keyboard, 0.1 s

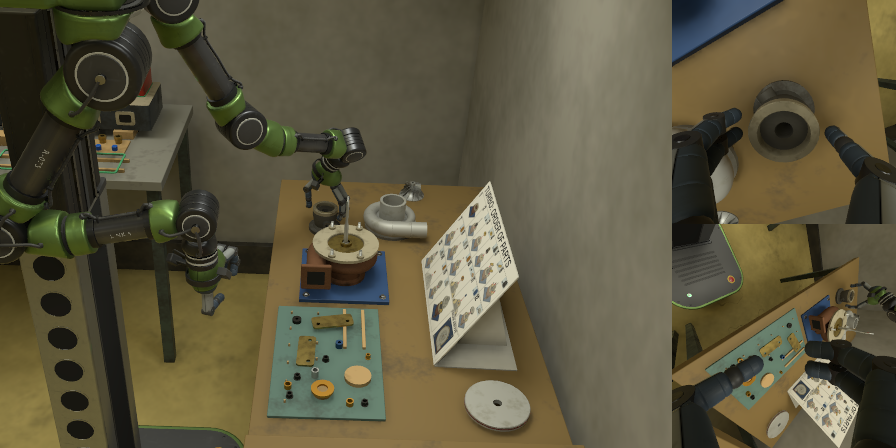R -185 929 1235, 21 76 61, 22 -65 73, 40, tips 0 -29 129, 12 28 130, -12 28 131. L 16 1123 1874, 0 100 0, -87 0 50, 91, tips 0 55 145, 12 -54 147, -12 -54 147. Base. Camera 1184, 2 53 85, 100 -4 0

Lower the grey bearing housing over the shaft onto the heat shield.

L> x1 thumb 0 -2 0 index 0 2 0 middle 0 3 0
